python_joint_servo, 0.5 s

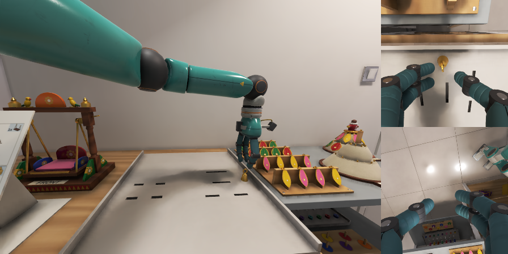R joints 5 145 -3 104 -36 71 56, 363 -407 328, 1 1 -100, -65 76 0, 29, tips 0 -24 145, 12 23 146, -12 23 147. L joints 84 46 -71 65 -93 85 -98, 584 218 91, 0 0 -100, -70 -72 0, 27, tips 0 22 145, 12 -22 147, -12 -22 146. Torso joints 477. Base. Head 46 11. Camera 173 67 286, 68 70 -20, 72 -70 0
right.servo_j([0.079, 2.539, -0.058, 1.812, -0.621, 1.236, 0.980])
right.gripper.move(0.029)
right.move_thumb(0.000, -0.024, 0.145)
right.move_index(0.012, 0.023, 0.146)
right.move_middle(-0.012, 0.023, 0.147)
left.servo_j([1.466, 0.802, -1.242, 1.135, -1.624, 1.476, -1.711])
left.gripper.move(0.027)
left.move_thumb(0.000, 0.022, 0.145)
left.move_index(0.012, -0.022, 0.147)
left.move_middle(-0.012, -0.022, 0.146)
torso.move(0.477)
base.move(0.000, 0.000, 0.000)
head.move(0.798, 0.200)

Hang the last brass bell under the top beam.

right.servo_j([0.080, 2.539, -0.059, 1.812, -0.621, 1.236, 0.980])
right.gripper.move(0.030)
right.move_thumb(0.000, -0.024, 0.146)
left.servo_j([1.414, 0.762, -1.259, 1.088, -1.653, 1.413, -1.620])
left.move_thumb(0.000, 0.023, 0.146)
left.move_middle(-0.012, -0.022, 0.147)
head.move(0.796, 0.200)
